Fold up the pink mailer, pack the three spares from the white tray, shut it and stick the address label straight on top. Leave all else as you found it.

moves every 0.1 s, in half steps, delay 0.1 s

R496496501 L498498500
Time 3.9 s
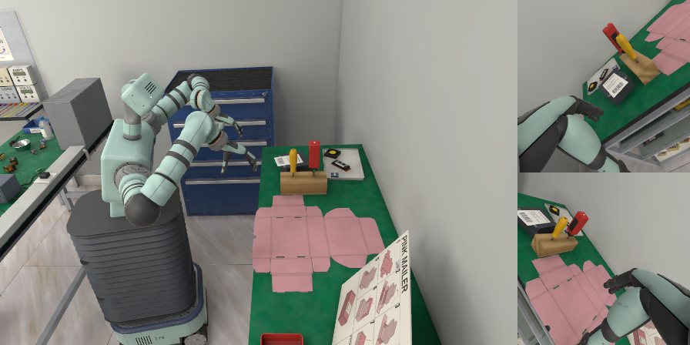C533 R477657495500600500598500518080t513490603i518589604m503590605e417648436 L459681598500600500402500482081t513510603i518411604m503410605e417644667

R496492501 L496492501
R496482501e500488502 L494482501e489474498
R494470501500500498500e496474501 L494470501500500498500e481454497
R492458499e498464500 L494456501e479446496
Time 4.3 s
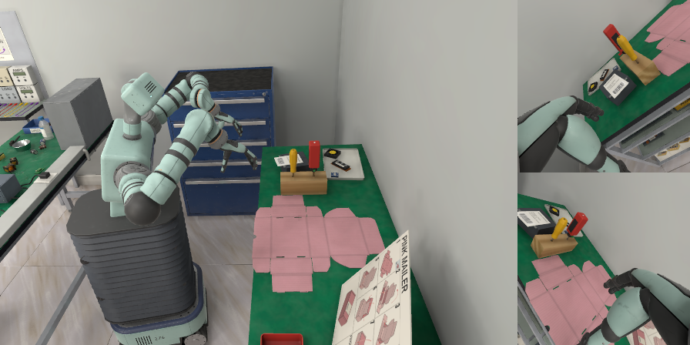C533 R477655495500600500598500518080t513490603i518589604m503590605e416647436 L459679598500600500402500482081t513510603i518411604m503410605e416641666

R492450499e498456502 L494448501e479440494
R494446501e503456506 L496448501e479442494
R498454502e503462506 L498456500e485452495
R503464504e500464502 L500462502e487460496
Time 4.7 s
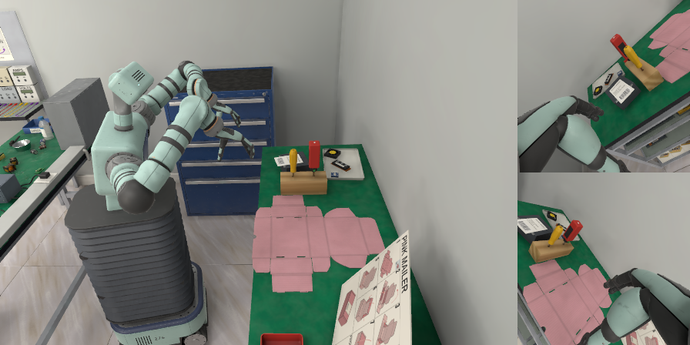C533 R476644494501600500598499518080t513490603i518589604m503590605e415637437 L458668598501600500402501482081t513510603i518411604m503410605e411628665

R500462502e496462501 L500462502e487458496
R496458501500500498500e496460503 L498460502e487456494
R496458501e496462503 L494460501e489460496
R496462501e498462502 L496462501e491464495
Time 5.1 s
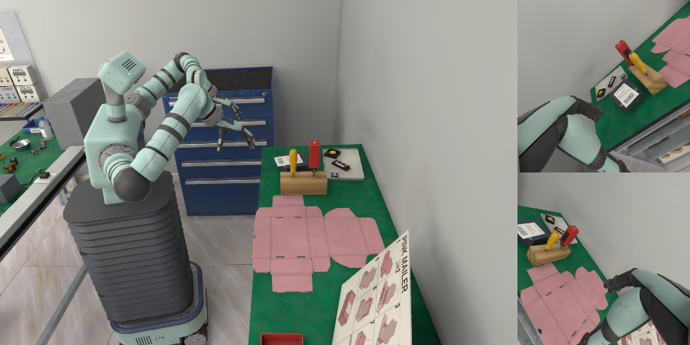C533 R476636494501600500598499518080t513490603i518589604m503590605e414629437 L459660598500600500402500482081t513510603i518411604m503410605e408617664

R498460502e498460502 L498460500e491460495
R500458502e499456504 L498458502e489456494
R498460502e496458503 L498462502e491460495
R498458502500500500500e498458502 L498460502e491460495
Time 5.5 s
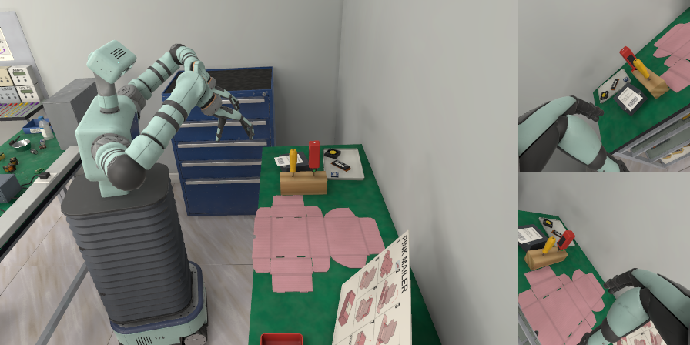C533 R476628494501600500598499518080t513490603i518589604m503590605e413619437 L459651598500600500402500482081t513510603i518411604m503410605e405608663

R498456502e499456504 L498454502e491454493
R498458500e496456503 L498456500e491456493
R498462500e496460503 L498464500e495462495
R500460502500500500500e499460504 L498464502e495462495
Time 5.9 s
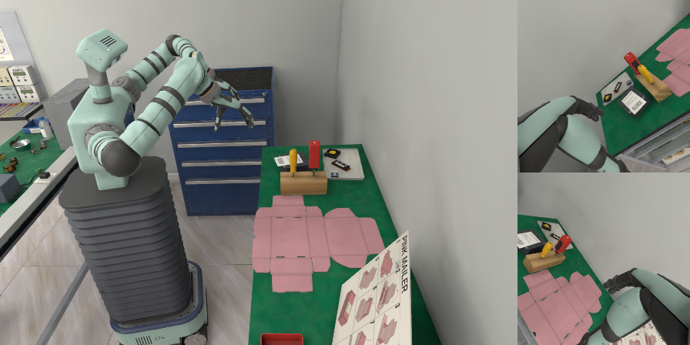C533 R476619494500600500598500518080t513490603i518589604m503590605e412609438 L459642598500600500402500482081t513510603i518411604m503410605e403598662

R500462502e499458504 L500462502e493460495
R498468502e496462503 L500466502500500500500e495462495
R498476502e496466501 L498476502e497468496
R498486502500500500500e498478500 L498488502e500482498
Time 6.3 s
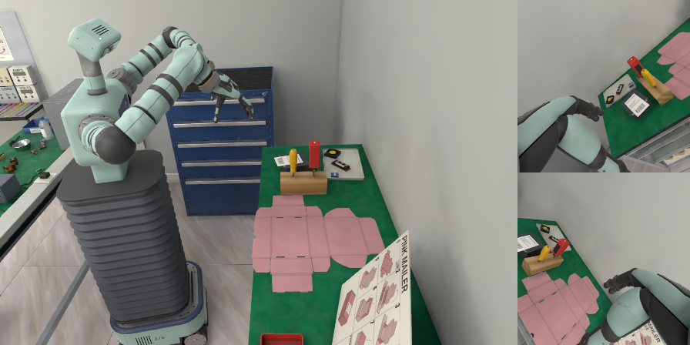C533 R477612495500600500598500518080t513490603i518589604m503590605e411601438 L459635598500600500402500482081t513510603i518411604m503410605e401589661

hold
hold
hold
hold
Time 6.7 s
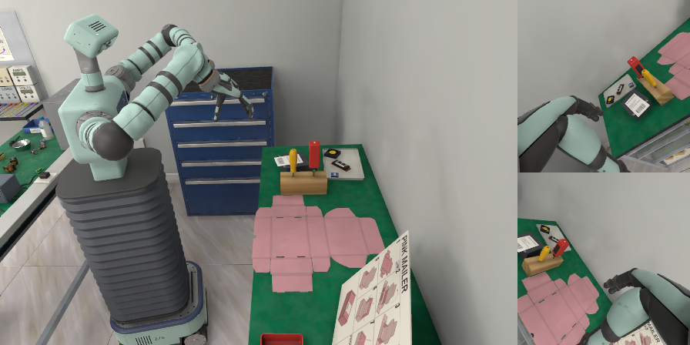C533 R477612495500600500598500518080t513490603i518589604m503590605e411598438 L459635598500600500402500482081t513510603i518411604m503410605e401587661

hold
hold
R497498509502498500500
R501506520506496501500 L496496501
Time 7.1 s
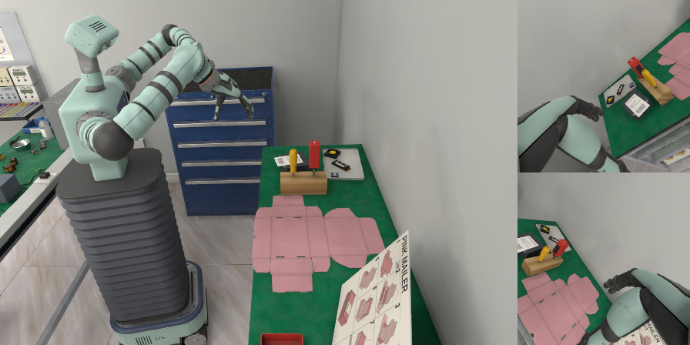C533 R477612495500600501598500518080t513490603i518589604m503590605e411598438 L459635598500600500402500482081t513510603i518411604m503410605e401587661

R505514530513496502500
R507520541519494503500e513508506
R508524556523492504500e513508506
R505528566530492507500e518512509
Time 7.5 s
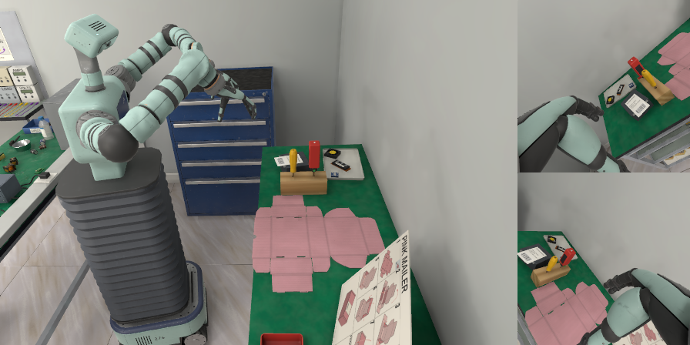C533 R479616503498599511598500522080t513490603i518589604m503590605e413600439 L459635598500600500402500482081t513510603i518411604m503410605e401587661

R501532579538492510500e522522510
R499532589545494513500e524526512
R494532596554496519500e527532514
R491528601561498524500e527538514
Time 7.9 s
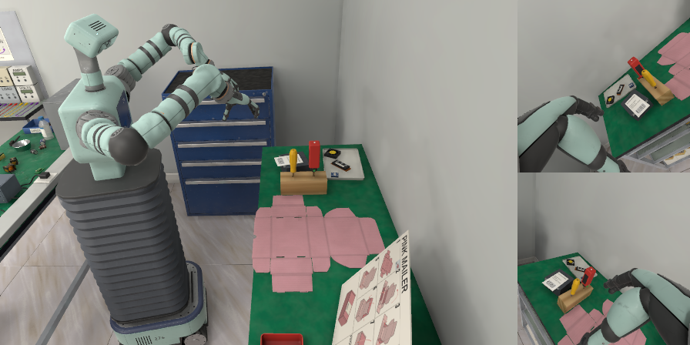C533 R480623521488591539596501527080t513490603i518589604m503590605e417603441 L459635598500600500402500482081t513510603i518411604m503410605e401586661

R487522602568502531500e527542516
R487514600576508540500e525548514
R490506593581514547500e523554514
R498500580585520554500e521556517
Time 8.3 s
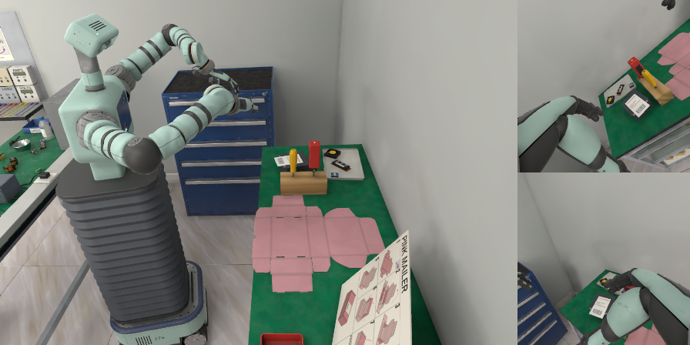C533 R478627545472554580596511526080t513490603i518589604m503590605e423612444 L459635598500600500402500482081t513510603i518411604m503410605e401586661

R509498561588524564500e520562519
R522504545592530575500e518572521
R532522531595536593500
R532546523601536613500e512598534
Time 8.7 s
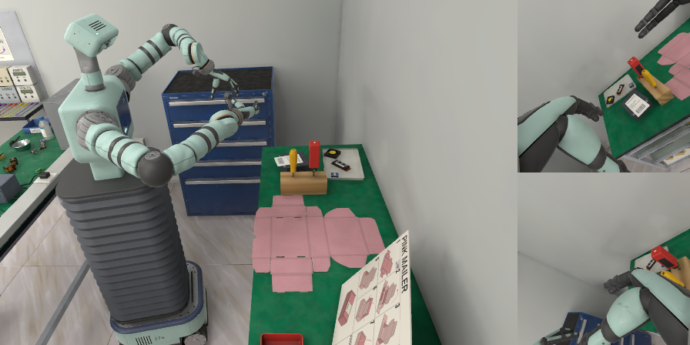C533 R482625558482478596587542526080t513490603i518589604m503590605e428625448 L459635598500600500402500482081t513510603i518411604m503410605e401586661

R523568516600528623500e505606540
R510586512601522625500e495608543
R497602509601520625500e486608547
R487614506600522621500e474606549
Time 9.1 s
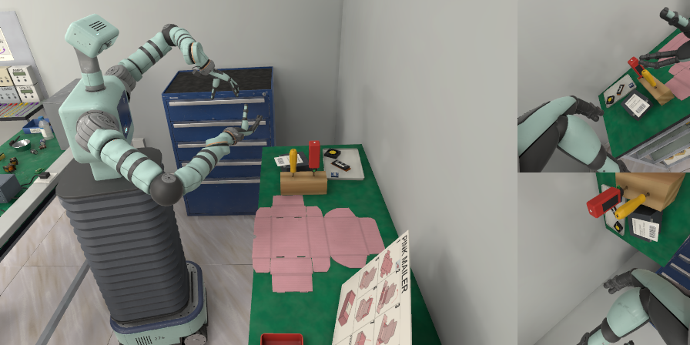C533 R489640559547429553538570560080t513490603i518589604m503590605e429647456 L459635598500600500402500482081t513510603i518411604m503410605e401586661

R474622504599524617500e466602551
R460626503598528611500e456596550
R446628503595532605500e448590550
R432620508592536598500e444582550
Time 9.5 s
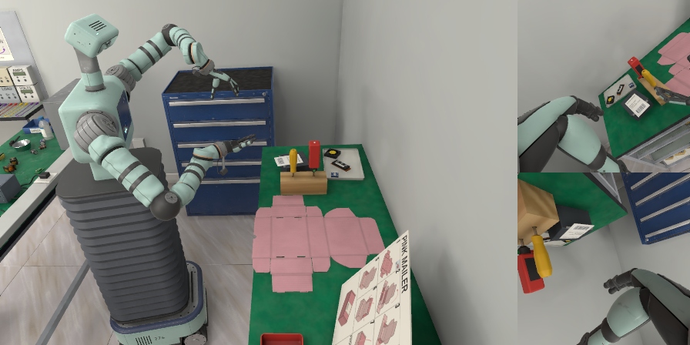C533 R483673558599487492510517598080t513490603i518589604m503590605e418674469 L459635598500600500402500482081t513510603i518411604m503410605e401586661

R421610512585540591500e440574551
R415598513579544584500e437564549
R411584513572546577500e437554547
R409570516565546568500e437546545
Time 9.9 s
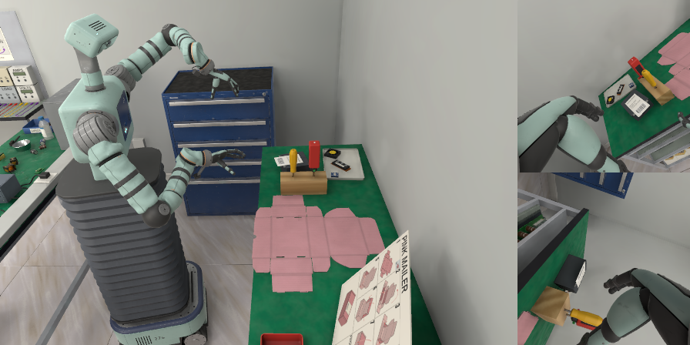C533 R467696560583551476540476588080t513490603i518589604m503590605e408685477 L459635598500600500402500482081t513510603i518411604m503410605e401586661

R411558515557546561500e438540543
R418544516550546554500e442532542
R425532515543544547500e446526540
R433524514537540540500e451518535
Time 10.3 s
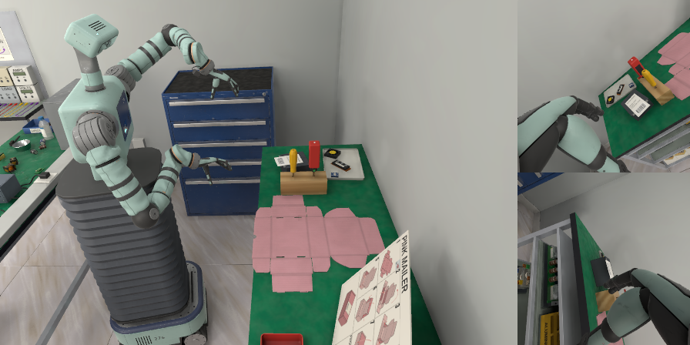C533 R445710565540591487582472550080t513490603i518589604m503590605e392695489 L459635598500600500402500482081t513510603i518411604m503410605e401586661

R441518512530536533500e458514530
R451510509523530526500e464510527
R463506506518524521500e471508521
R470502505513518516500e479506518
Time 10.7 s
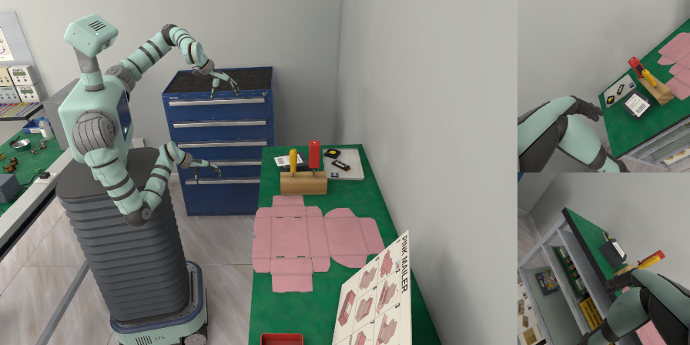C533 R434714568519598498595482527080t513490603i518589604m503590605e385698493 L459635598500600500402500482081t513510603i518411604m503410605e401586661

R478500504508514513500e486504513
R490498502
R496498501502502502500
hold
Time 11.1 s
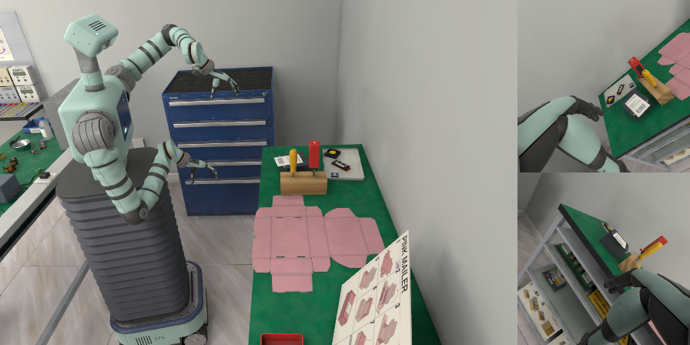C533 R431714569512599502598488518080t513490603i518589604m503590605e381698496 L459635598500600500402500482081t513510603i518411604m503410605e401586661

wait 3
R498496498
R497494496
hold
hold
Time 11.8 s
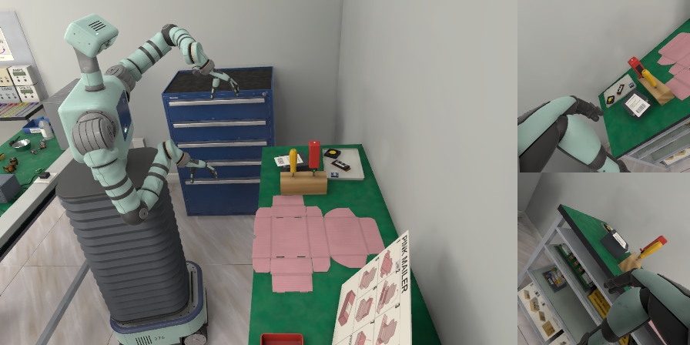C533 R431714569512599502598488518080t513490603i518589604m503590605e381698496 L459635598500600500402500482081t513510603i518411604m503410605e401586661

hold
L498500498500502502500
L499508496501508504500
L501520492503518508500e515532504
L502536487506530513500e523554506
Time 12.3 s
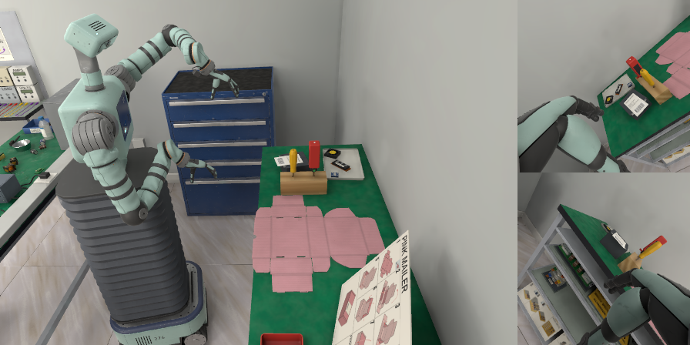C533 R431714568512599502598488518080t513490603i518589604m503590605e381698496 L459636598499600500401499485081t513510603i518411604m503410605e401587661

L502552486507542515500e526572508
L501566484505552515500e524588510
L502576487503560516500e520608511
L501582492498564514500e512622510
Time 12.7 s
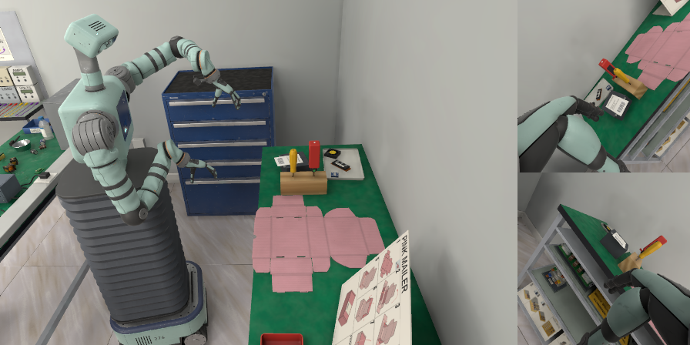C533 R431714568512599502598488518080t513490603i518589604m503590605e381699496 L460650595488599508403486521081t513510603i518411604m503410605e408609663

L498590498496566511500e498634511
L497594509490564504500e481640509
L497598517488558500500e466642506
L495600527487552494500e453636500
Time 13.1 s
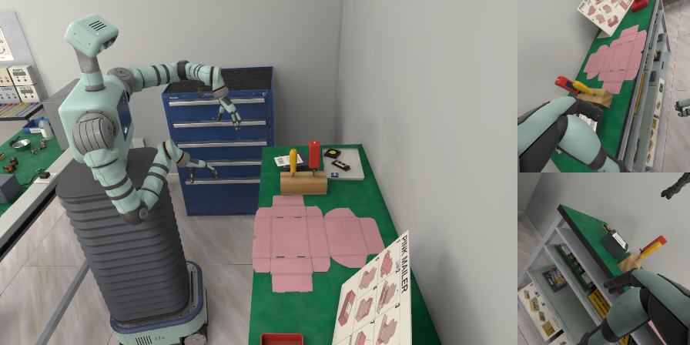C533 R431714568512599502598488518080t513490603i518589604m503590605e381698496 L460667595485598511422482560081t513510603i518411604m503410605e406631664

L490600534486544490500e441624498
L484596539488536490500e436610495
L481588540492528489500e437592491
L480576536494522489500e441572490
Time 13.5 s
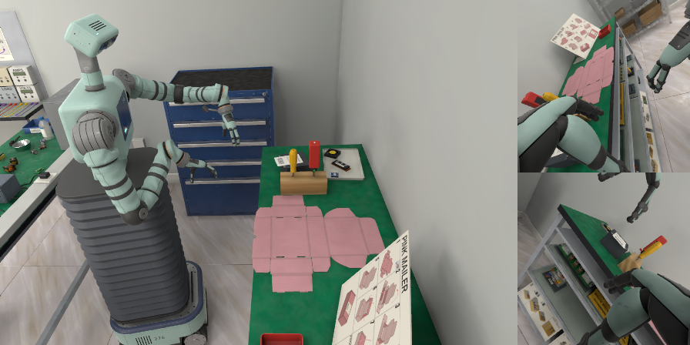C533 R431714569512599502598488518080t513490603i518589604m503590605e381699496 L459689603493600504446493584081t513510603i518411604m503410605e394658664

L483558529496514490500e452550490
L485538519497508494500e468532493
L491518508499504496500
hold
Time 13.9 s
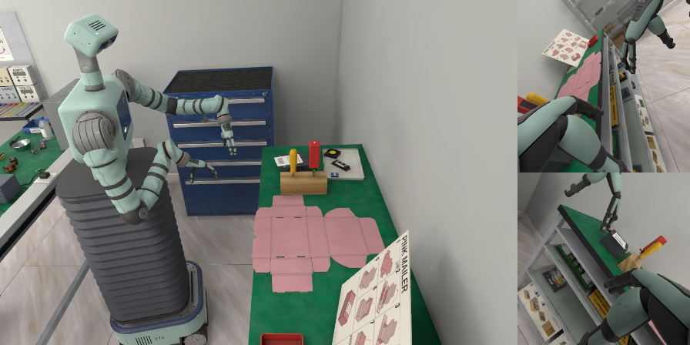C533 R431714569512599502598488518080t513490603i518589604m503590605e381698496 L455703610499600500456500590081t513510603i518411604m503410605e384670663

hold
hold
R498498498
hold
L495494497
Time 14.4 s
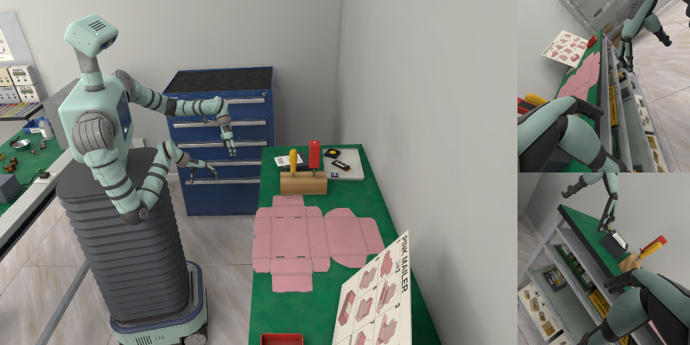C533 R431714569512599502598488518080t513490603i518589604m503590605e381698496 L455704610500600500457500590081t513510603i518411604m503410605e383671663

hold
hold
L500496498
B502497499
B505491496
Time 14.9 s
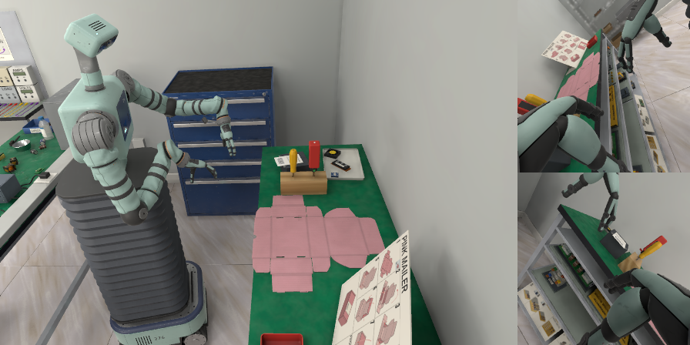C533 R431714569512599502598488518080t513490603i518589604m503590605e381698495 L455703610500600500457500590081t513510603i518411604m503410605e383670663

B509483493
B514474490
B519466488
B522459485
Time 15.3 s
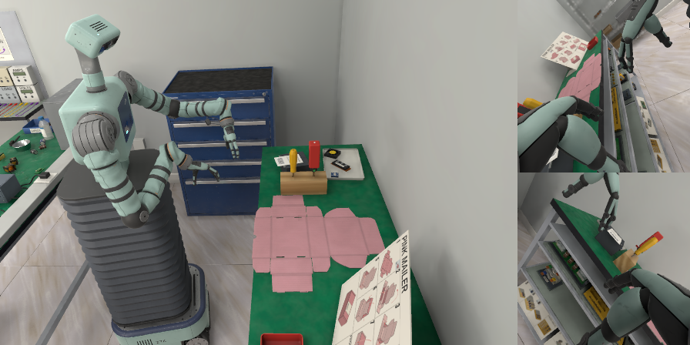C533 R437714559512599502598488515080t513490603i518589604m503590605e387698485 L462703599501600500459501591081t513510603i518411604m503410605e395671652

B525453482
B528448481
B530444479
B531442478
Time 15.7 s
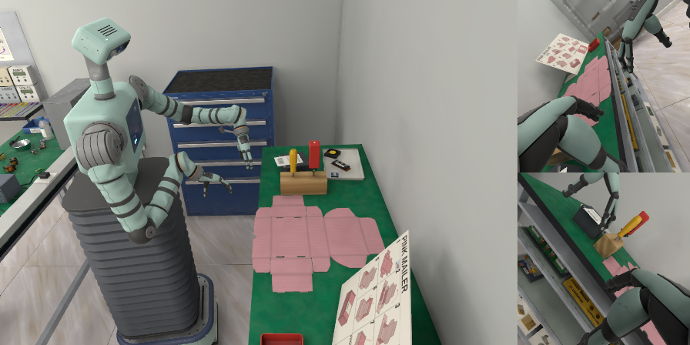C533 R452714535512599501599488510080t513490603i518589604m503590605e399698463 L480703574500600500464500593081t513510603i518411604m503410605e416671629

B532441478
B532440478
B531441478
B530444478
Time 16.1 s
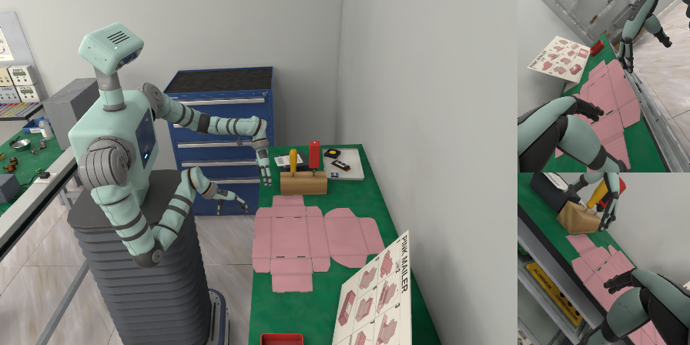C533 R469714504512599501599488503080t513490603i518589604m503590605e410698436 L499704541500600500471500596081t513510603i518411604m503410605e438671601

B528448480
B526452482
B523458484
B519465487
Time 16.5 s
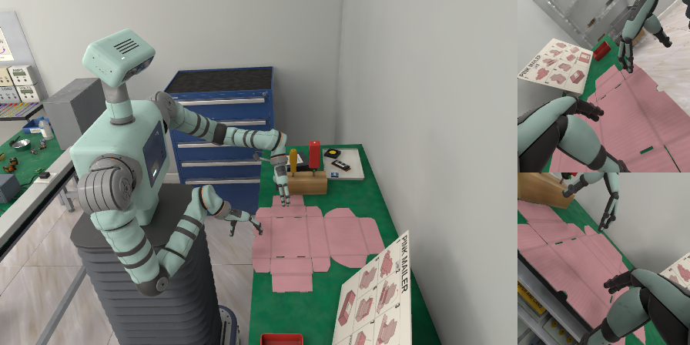C533 R480714479512599500599488498080t513490603i518589604m503590605e417698419 L513703515500600500476500597081t513510603i518411604m503410605e452670582

B515472490
B511480493
B506489496
hold
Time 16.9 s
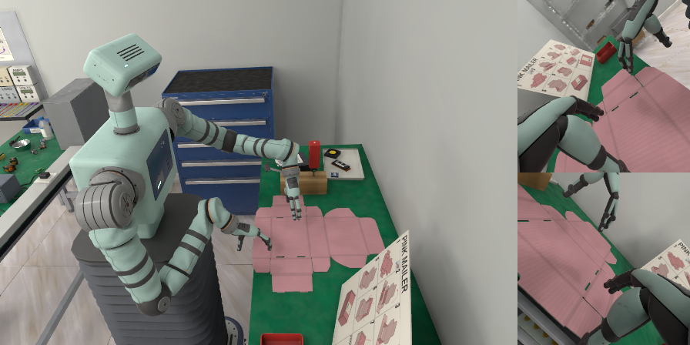C533 R487714463512599500599488495080t513490603i518589604m503590605e421698405 L520703498500600500479500598081t513510603i518411604m503410605e462670567

hold
hold
hold
hold
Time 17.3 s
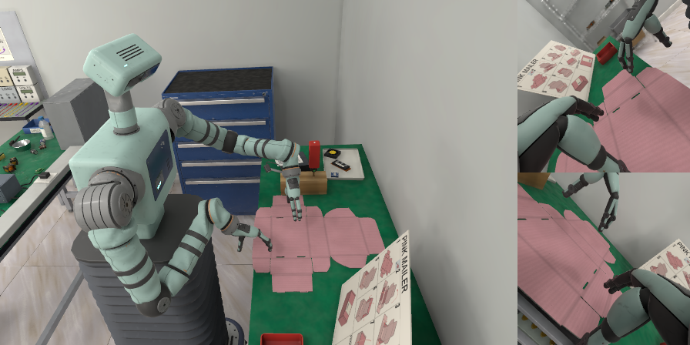C533 R487714464512599499599488494080t513490603i518589604m503590605e422698404 L520703498500600500479500598081t513510603i518411604m503410605e463670566

hold
hold
hold
hold
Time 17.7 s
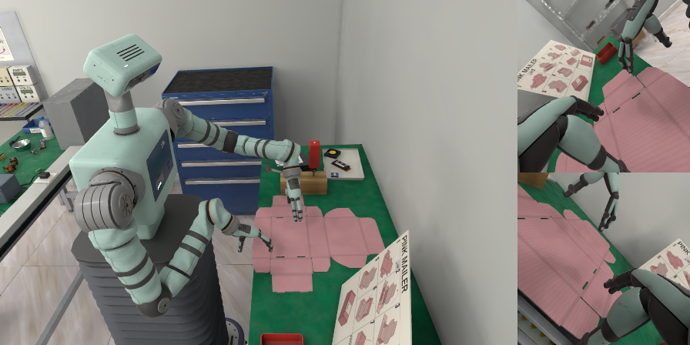C533 R487714463512599500599488494080t513490603i518589604m503590605e422698404 L521703497500600500479500598081t513510603i518411604m503410605e463670566

hold
hold
Ri499500500m500489500
Ri497500500m500467492
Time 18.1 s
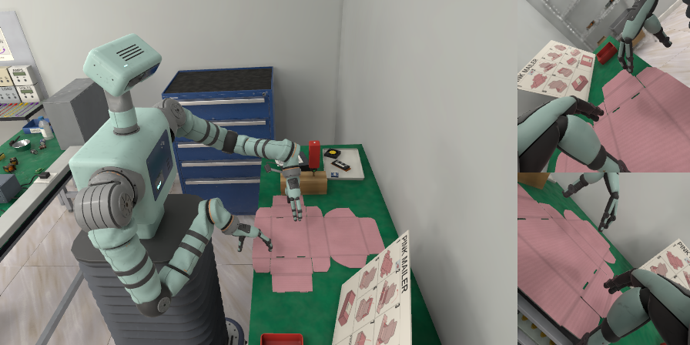C533 R487714463512599499599488494080t513490603i518589604m503589605e422698404 L520703497500600500479500598081t513510603i518411604m503410605e463671566

Ri496500500m501452473
Ri496500500m502461461
Rm502480466
hold
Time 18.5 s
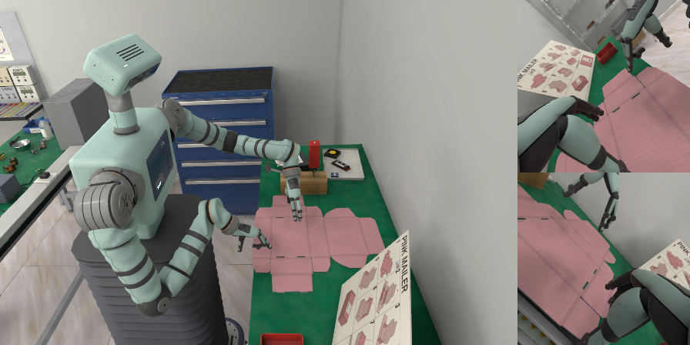C533 R487714463512599499599488494061t513490603i513589604m505539574e422698404 L520703497500600500479500598081t513510603i518411604m503410605e463671566

hold
hold
R502514514500498500500t500504501i500495501 L500532512500498500500
R506528525500496500500t500508500i500490497 L502568522500496500500
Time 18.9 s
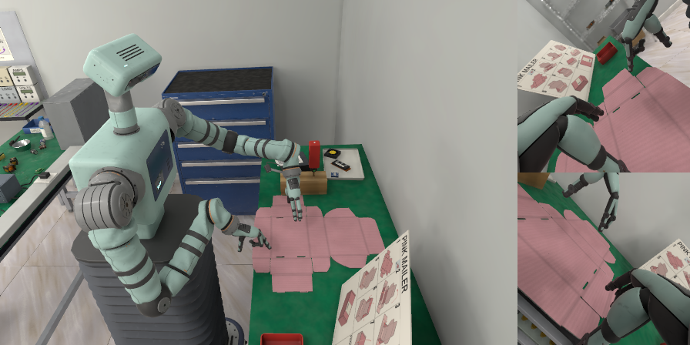C533 R487715464512599499599488495060t513490603i513587604m505536563e422698404 L521704498500600500479500598081t513510603i518411604m503410605e463671566

R506530521t500511496i500488491 L501578516
R502526512500498500500t500513490i500491489 L499574506
R498522502t500511489i500495491 L498560498
R498518498t500510498i500493500m500500499 L495544497
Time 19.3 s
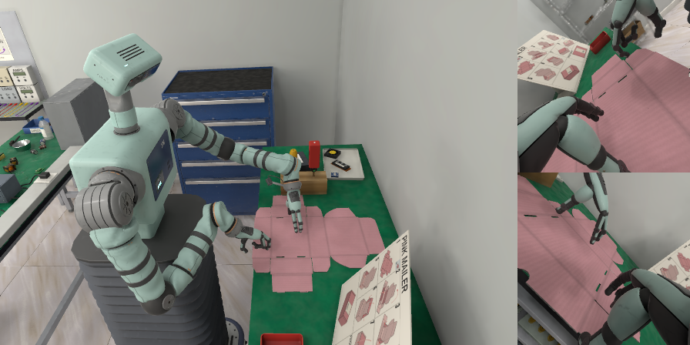C533 R488721468512599499599488497037t513504598i513572596m505536563e424698405 L521722501500600500478500597081t513510603i518411604m503410605e458676564

R497518496t500500498i500499498m499500500 L497530496
R498516498t500502497i500499499 L498520498
R500508498t500511496i501490496m500500499 L498510500
Rt500499498i500501497m501500500
